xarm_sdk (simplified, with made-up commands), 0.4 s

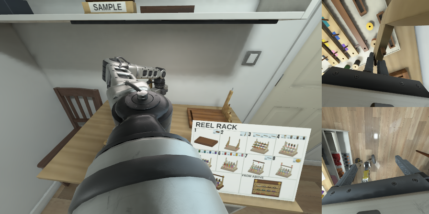R 387 -314 264, 0 0 -100, 0 -100 0, 110. L 155 700 132, 0 0 -100, 82 57 0, 11. Base. Head 80 37. Camera 55 86 561, 14 79 -60, 98 -17 0
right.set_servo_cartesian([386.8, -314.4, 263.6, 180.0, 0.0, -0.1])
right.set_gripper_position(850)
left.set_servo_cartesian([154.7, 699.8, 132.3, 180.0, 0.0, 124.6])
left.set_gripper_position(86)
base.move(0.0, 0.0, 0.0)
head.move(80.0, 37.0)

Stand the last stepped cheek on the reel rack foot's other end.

right.set_servo_cartesian([386.7, -314.6, 263.5, 180.0, 0.0, -0.1])
left.set_servo_cartesian([227.1, 673.1, 133.9, 180.0, 0.1, 107.4])
left.set_gripper_position(1)
head.move(79.9, 37.0)
